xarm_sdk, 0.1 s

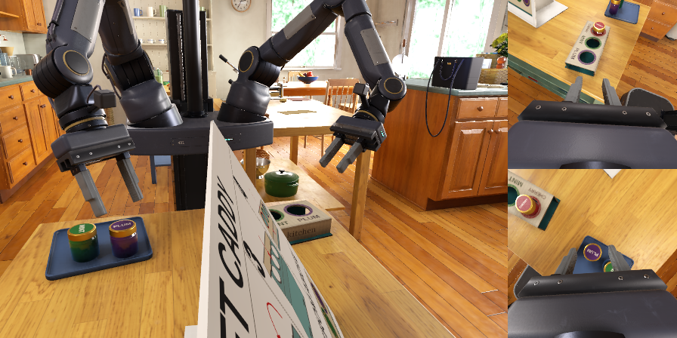R 615 -234 900, 36 29 -89, 63 -78 0, 60. L 552 203 905, 26 -75 -61, -94 -33 1, 37. Camera 1178 -190 1131, -90 30 -32, 32 95 1
right.set_servo_cartesian([615.0, -233.8, 900.1, 179.8, -27.5, 38.8])
right.set_gripper_position(463)
left.set_servo_cartesian([552.1, 203.4, 904.9, 179.5, -52.1, -70.2])
left.set_gripper_position(289)

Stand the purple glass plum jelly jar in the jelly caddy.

right.set_servo_cartesian([615.1, -233.9, 884.1, 179.8, -27.5, 38.8])
left.set_servo_cartesian([552.1, 203.3, 904.9, 179.5, -52.2, -70.2])
